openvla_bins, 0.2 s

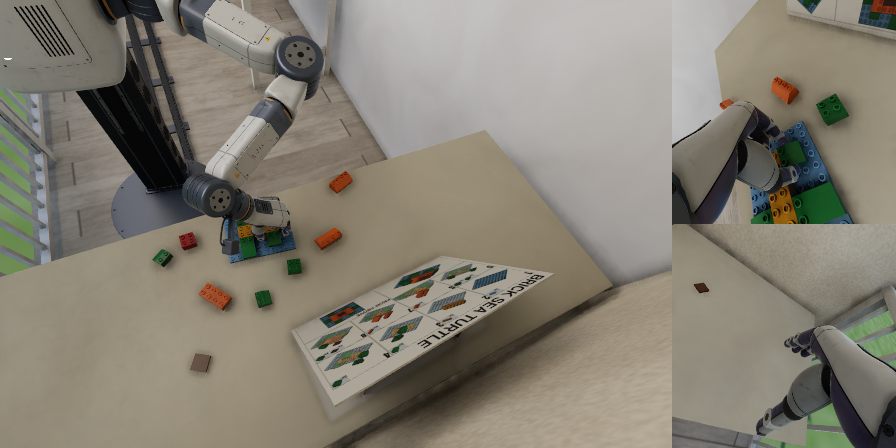R -557 21 480, -11 46 88, 28 86 -42, 96, tips 15 -12 123, 21 106 124, 4 106 125, -13 107 122, -28 104 102. L -149 28 771, -11 46 88, -95 21 -23, 16, tips 15 -24 124, 15 -65 125, 6 -45 63, -10 -43 55, -22 -42 50. Base. Camera 738, 11 -46 -88

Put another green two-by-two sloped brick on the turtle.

128 128 128 128 128 128 255 128 128 128 128 128 128 128 128 128 128 128 128 128 128 128 128 129 130 128 128 128 2 128 128 128 128 128 128 128 128 128 128 128 128 128 128 128 128 128 128
